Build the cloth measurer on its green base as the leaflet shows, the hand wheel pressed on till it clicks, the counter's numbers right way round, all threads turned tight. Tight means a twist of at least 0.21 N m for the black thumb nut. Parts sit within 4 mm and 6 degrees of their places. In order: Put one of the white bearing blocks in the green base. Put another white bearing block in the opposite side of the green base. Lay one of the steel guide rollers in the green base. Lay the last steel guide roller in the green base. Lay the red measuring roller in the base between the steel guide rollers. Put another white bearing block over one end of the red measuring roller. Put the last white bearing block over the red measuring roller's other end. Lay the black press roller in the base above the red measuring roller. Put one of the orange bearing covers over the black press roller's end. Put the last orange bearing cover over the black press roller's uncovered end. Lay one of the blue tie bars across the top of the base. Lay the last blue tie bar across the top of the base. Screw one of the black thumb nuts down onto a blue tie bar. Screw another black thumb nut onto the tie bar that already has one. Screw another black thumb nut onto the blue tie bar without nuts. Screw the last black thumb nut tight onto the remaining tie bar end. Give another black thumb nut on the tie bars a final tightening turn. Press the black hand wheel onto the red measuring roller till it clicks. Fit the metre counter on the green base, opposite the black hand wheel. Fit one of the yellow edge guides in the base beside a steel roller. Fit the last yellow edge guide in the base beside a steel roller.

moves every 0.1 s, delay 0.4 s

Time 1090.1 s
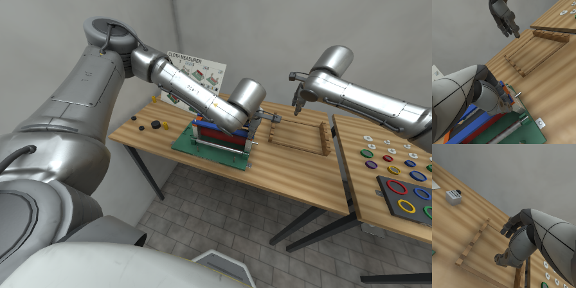C547 R581590383500600500536500593050t513518634i525584635m506584635r489584631e620553284 L531601355500600500455500410000t515469637i521461626m507453578r489456570e434527350

L499485500t498514499i499462506r500500503
L499491498i497481501
Lt500502499i498496500
Li498502500
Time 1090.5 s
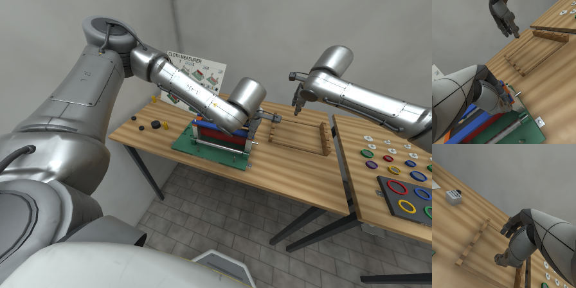C548 R581590382500600500536500593050t513518634i525584635m506584635r489584631e620553283 L531598354500600500455500410004t515469636i520444632m507453578r489456569e434525349

Lt500499499i499504500
Lt500499500
Lt500499500
hold
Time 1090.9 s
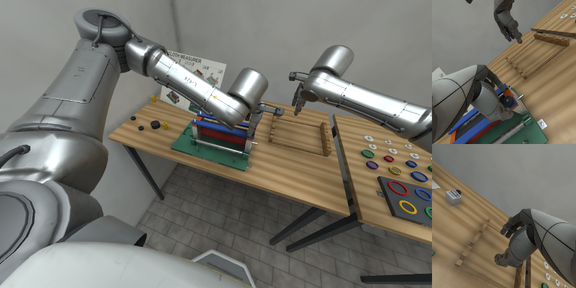C548 R581590382500600500536500593050t513518634i525584635m506584635r489584631e620553283 L531595354500600499455500410029t513480635i517417635m507453580r489456571e433523348

L500503501i500501501
L500508505t500499500
L500512505501500500500t500499499
L499513501i500501500
L499508499e503504501
